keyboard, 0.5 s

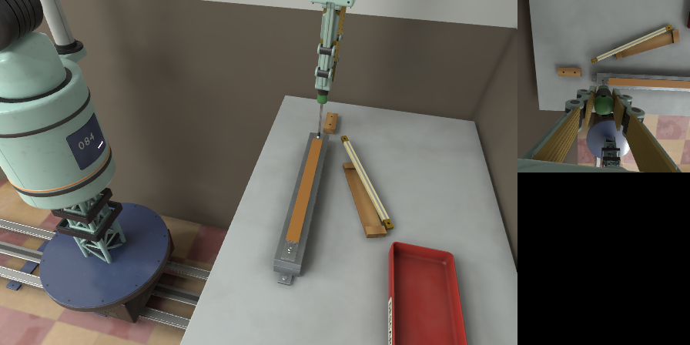R 147 381 724, 0 100 0, -36 0 -93, 32. Camera 600, 0 68 73, 100 1 0

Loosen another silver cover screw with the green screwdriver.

> a1 r2 w2 e41 x32
